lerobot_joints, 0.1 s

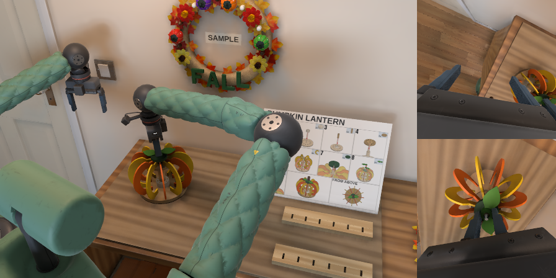R joints 114 3 -99 93 111 -83 -52, 651 261 183, 3 -3 -100, 65 76 0, 25. L joints 118 78 -96 106 101 -109 54, 639 574 265, 0 0 -100, 42 -91 0, 110. Torso joints 516. Camera -173 -580 1022, 66 49 -57, 57 -82 -5
{"right_j1.pos": 113.6, "right_j2.pos": 2.8, "right_j3.pos": -99.3, "right_j4.pos": 92.9, "right_j5.pos": 110.9, "right_j6.pos": -82.6, "right_j7.pos": -52.4, "right_grip.pos": 23, "left_j1.pos": 118.3, "left_j2.pos": 78.3, "left_j3.pos": -96.2, "left_j4.pos": 105.8, "left_j5.pos": 101.3, "left_j6.pos": -108.6, "left_j7.pos": 54.1, "left_grip.pos": 100, "t1.pos": 516.1}

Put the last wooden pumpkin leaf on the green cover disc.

{"right_j1.pos": 113.5, "right_j2.pos": 2.8, "right_j3.pos": -99.3, "right_j4.pos": 92.8, "right_j5.pos": 111.0, "right_j6.pos": -82.7, "right_j7.pos": -52.5, "right_grip.pos": 33, "left_j1.pos": 118.3, "left_j2.pos": 78.3, "left_j3.pos": -96.2, "left_j4.pos": 105.8, "left_j5.pos": 101.3, "left_j6.pos": -108.6, "left_j7.pos": 54.1, "left_grip.pos": 100, "t1.pos": 516.0}
